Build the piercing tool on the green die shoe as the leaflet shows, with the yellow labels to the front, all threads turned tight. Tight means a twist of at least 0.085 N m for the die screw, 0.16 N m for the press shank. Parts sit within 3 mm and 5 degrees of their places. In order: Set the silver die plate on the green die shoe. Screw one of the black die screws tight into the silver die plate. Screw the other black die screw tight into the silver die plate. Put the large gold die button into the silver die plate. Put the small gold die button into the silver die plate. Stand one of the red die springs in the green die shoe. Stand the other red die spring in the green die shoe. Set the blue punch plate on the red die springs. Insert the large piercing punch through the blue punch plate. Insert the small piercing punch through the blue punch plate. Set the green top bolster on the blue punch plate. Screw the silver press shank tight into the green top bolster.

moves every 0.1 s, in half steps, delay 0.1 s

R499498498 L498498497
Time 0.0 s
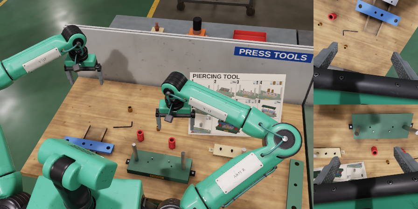C546 R505738441500600499400501509110e580699391 L417718488500600500400500508110e340679436

B499496496
B496486487
B493479480
B494481482
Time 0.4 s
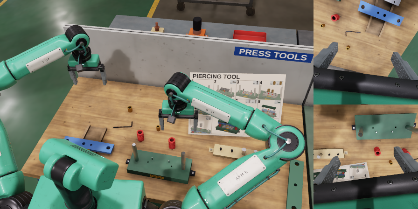C546 R512738437501600499401501512110e587699384 L425718487501600500401501511110e348679437

hold
L491500502
hold
hold
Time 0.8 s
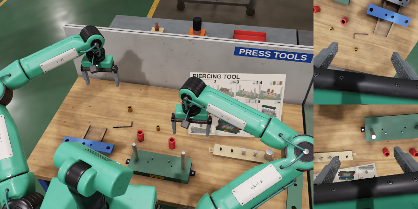C546 R515738435501600499401501513110e590698382 L430718486501600500401501513110e352679438

hold
hold
hold
R496498498
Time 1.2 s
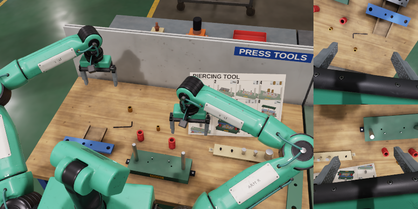C546 R517738434500600499401500514110e590699381 L432717485500600501401500513110e353678438

hold
hold
R518510506500496500490 L494500492500492500500
R540526515500490500474 L490506487500482500492
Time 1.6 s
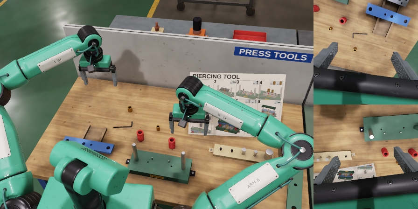C546 R518739435500600499401501512100e591700381 L431718485500600500401500511110e352678438

R556548522500488500500 L482524481500474500500
R565566531502488499484 L473546475500468500494
R569574532502486499500e522546480 L466558473500464500500
R568576531500486500485e520540480 L465564472500462500494
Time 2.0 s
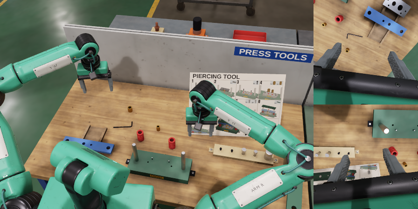C546 R532752441500600499400500503068e596709376 L426727481500600500401500488096e345680436

R569576530500486500500 L465566469500464500500
R569576530502486499484 L465566469500464500494e462514487
R569576532502488499500 L467566470500464500500e465512487
R569576532500488497490 L465564472500464500494e466514489
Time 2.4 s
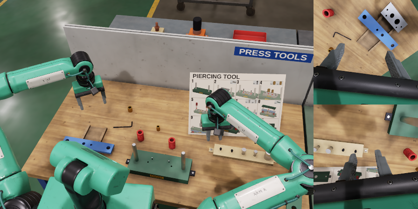C546 R547769448500600499400500493037e599718372 L419742475500600501408500461084e336683433

R569576532502486499500 L465566472500464500500e467518490
R568576531502486499500 L465566472500464500497e468520492
R568572531502486499500 L467564470500464500500e470518491
R561568529502488499500 L465564469500464500500e470518491
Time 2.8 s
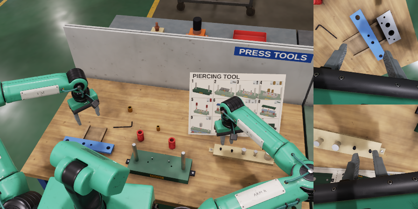C546 R564788456500600499402500481027e600724372 L411758468500600501424500435075e328686430

R539558518502492499500 L465562469500464500500e473518491
R515542506 L464562470500464500500e473518491
R501522502 L464560470500464500500
L464562467500464500500e466538496
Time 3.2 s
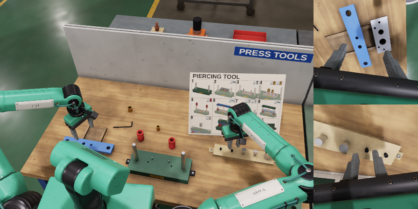C546 R568796458500600499402500479027e600726373 L405770463500600500442500418075e322690428

L465562469500464500500e463550498
L464562470500464500500e459558497
L465560472500464500500e461560495
L469558473502468499500
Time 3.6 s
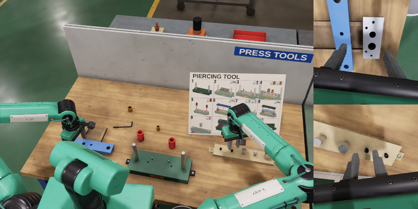C546 R568796458500600499402500479027e600726373 L397784457500600500466500406075e313702427

L481552482500480500500
L493540491500492500500e496528508
L498522497e498522507
hold
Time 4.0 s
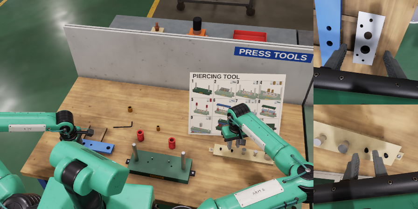C546 R568796458500600499402500479027e600727373 L395793454500600500476500403075e311708427

hold
hold
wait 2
R499496496
L499498496
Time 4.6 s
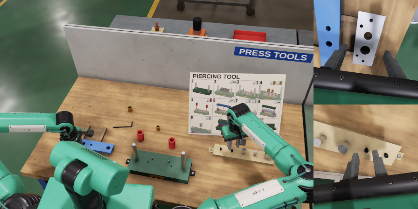C546 R568796458500600499402500479027e600727373 L395793454500600500475500403075e311708427

hold
L499498498
hold
hold
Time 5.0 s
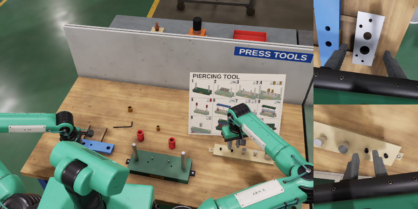C546 R568796458500600499402500479027e600727372 L395793454500600500475500403075e311708427

L500518497
L500538497
L500544497e505532516
L500540497e501540514
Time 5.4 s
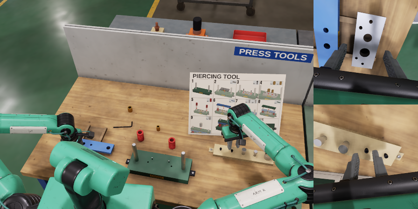C546 R568796458500600499402500479027e600727372 L395798454500600500475500403075e311712429

L498534497e504534512
L498526497
L499514498
hold
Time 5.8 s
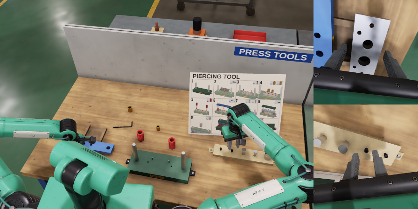C546 R568796458501600499402500479027e600726372 L395805454500600500475500403075e311717431

hold
L499498498500500500460
L499498498500500500460
L499498498500500500460
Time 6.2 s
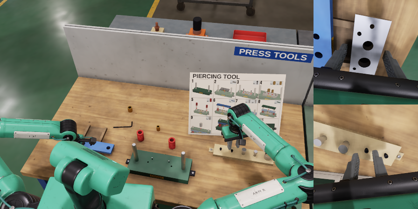C546 R568796458500600499402500479027e600726372 L395805454500600500475500403056e311717431

L499498498500500500490
L499498498500500500490
L499498498500500500490
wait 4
L508476497
L519452495
L545432490
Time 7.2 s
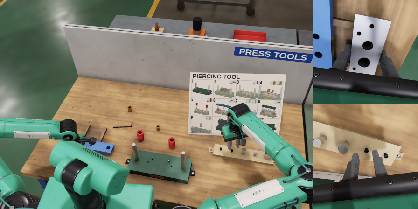C546 R567796458501600499402500479027e600726372 L396803454500600500475500403056e312715431

L568422482
L581418480e564448536
L582420481e570446534
L580422483e569448530
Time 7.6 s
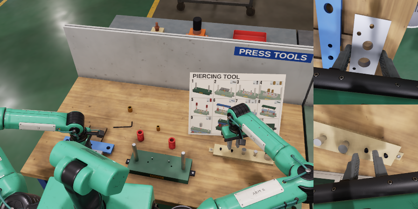C546 R568796458500600499402500479027e600726372 L413785450499600500475500403056e325705438

L580422483e572452527
L584424480502500499500e578454525
L588432479e583456524
L591446480e591462522
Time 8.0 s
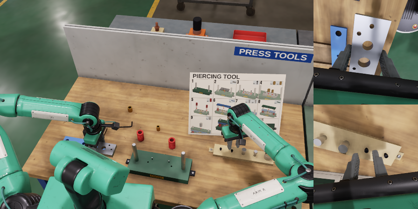C546 R568796458501600499402500479027e600726372 L428772447499600500476500403056e341694443

L598458479e597468523
L604470477e607476523
L604480477e610484520
L604488477e609490516
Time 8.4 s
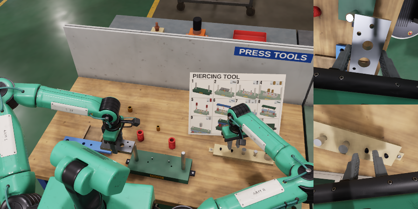C546 R568796458500600499402500479027e600726372 L451765442499600500476500403056e364688447

L604492477e608496512
L601498477e609502506
L597512477e605510504
L578542482e590526508
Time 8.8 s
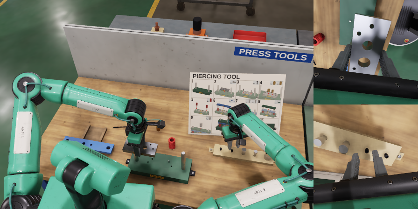C546 R568796458500600499402500479027e600726372 L476766437499600500476500403056e387688449

L550574489e568542512
L522592496499500498500e546550517
L504592499e531550517
L496574501e518540514
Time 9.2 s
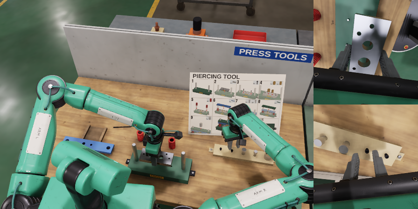C546 R568796458500600499402500479027e600726373 L484782435499600500475500403056e398697452

L494548499e512528509
L494520499
hold
hold
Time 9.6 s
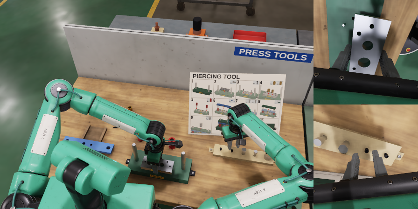C546 R568796458500600499402500479027e600726372 L483792435500600500475500403056e400701453

hold
hold
hold
L496494498
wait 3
L500500513
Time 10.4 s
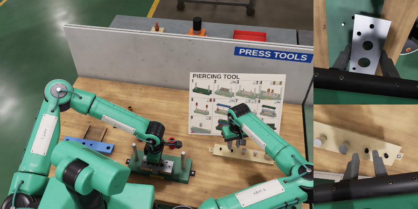C546 R568796458500600499402500479027e600726372 L483792436500600500475500403056e399701453

L504508528
L506514536
L506516533
L504514522
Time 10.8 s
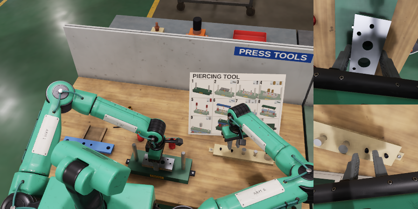C546 R568796458500600499402500479027e600726372 L485796443499600500475500403056e400705454

L503510510
L498508501
L499508498
L498506497
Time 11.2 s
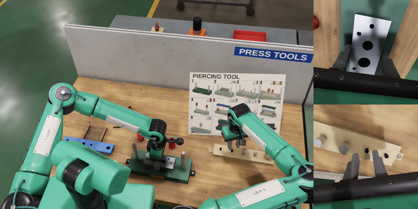C546 R568796458500600499402500479027e600726372 L485800444500600500475500403056e401707455

L499504498
L499504498
L498504497
hold
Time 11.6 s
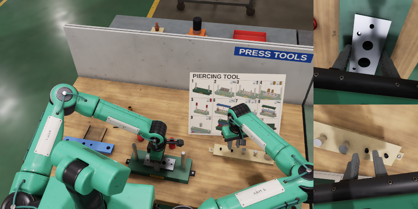C546 R568796458500600499402500479027e600726372 L485801444500600500475500403056e401708455

hold
L499494498
hold
hold
hold
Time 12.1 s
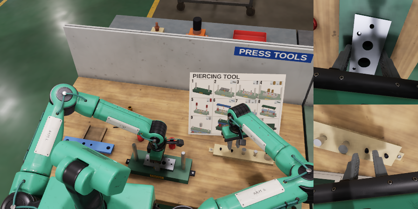C546 R568796458500600499402500479027e600726372 L485801444500600500475500403056e401708455

L497498500500500500514
hold
hold
hold
L498498497
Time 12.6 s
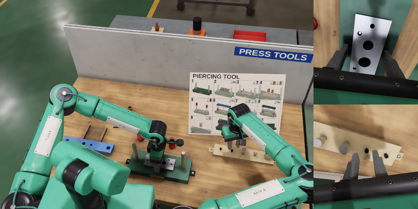C546 R568796458500600499402500479027e600726372 L485801445500600500475500403070e401708455

R497508500 L498484497
R496520501 L495468504
R496526501 L482462532
R497526500 L468466566500500500497
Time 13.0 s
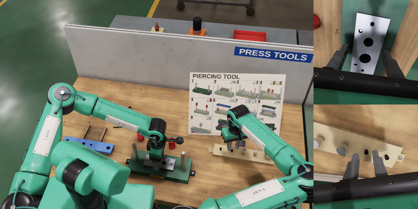C546 R567800458500600499402500479027e600727374 L484796447500600500475500403070e398706455

R497524500 L458472589
R496520498500500500473 L454476597500500500497
R498510497 L454480600
L454484597500500500495e467512506
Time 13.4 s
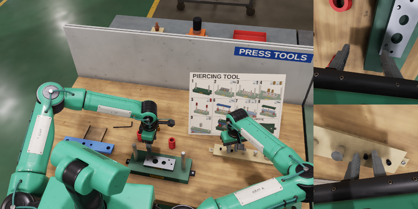C546 R567804458500600499402500479009e600729374 L474791471500600499475499403059e387708457

L454488600e472510504
L452492601500498500496
L452494601
L454492600502500499495
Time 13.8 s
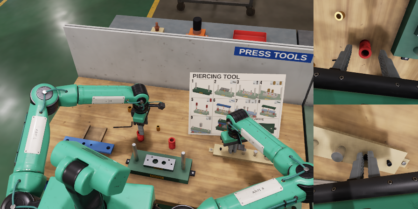C546 R567804458500600499402500479009e600729374 L465789490500600499476499403055e381711458

L455492601
L454496600
L452502601
L454508600
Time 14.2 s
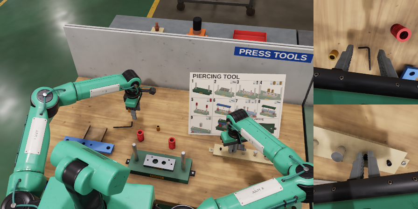C546 R567804458500600499402500479009e600729374 L456789513500600499476499403050e381717459

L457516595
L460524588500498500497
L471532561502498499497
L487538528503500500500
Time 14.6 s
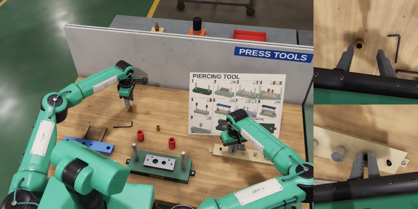C546 R567804458500600499402500479009e600729374 L447795532501600499477499403047e388726460

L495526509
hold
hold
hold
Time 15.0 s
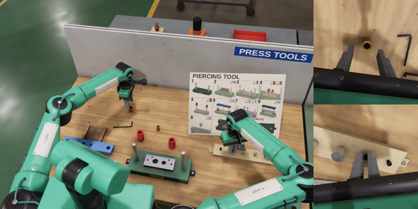C546 R567804458500600499402500479009e600729374 L447797533500600499476499403047e390728460

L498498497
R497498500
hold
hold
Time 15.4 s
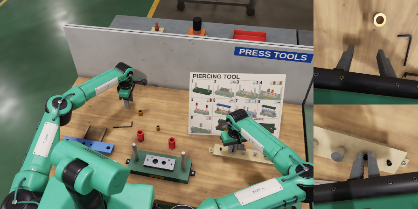C546 R567804458500600499402500479009e600729374 L447797533500600499476499403047e390728460

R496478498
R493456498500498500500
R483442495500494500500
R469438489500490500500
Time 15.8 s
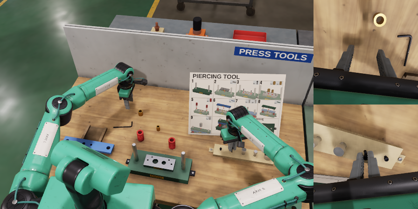C546 R565796458500600499403500476009e600727373 L447797533500600499476500403047e390728460

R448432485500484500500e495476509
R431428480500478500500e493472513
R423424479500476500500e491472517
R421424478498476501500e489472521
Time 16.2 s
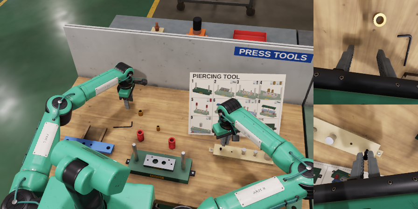C546 R553782454500600500407500463009e599722374 L447798533500600499476499403047e390728460

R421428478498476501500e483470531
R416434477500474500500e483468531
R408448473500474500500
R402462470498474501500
